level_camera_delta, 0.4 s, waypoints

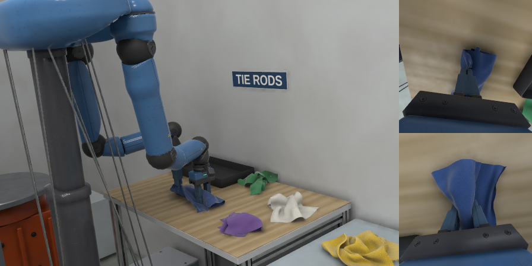R -46 666 1780, -1 100 0, -79 0 -61, 30. L -148 615 1863, 0 100 0, 79 0 61, 2. Base. Camera 1544, -2 22 98, 100 9 0

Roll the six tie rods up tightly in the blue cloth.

R500501500500500500495 L508487505500500500501
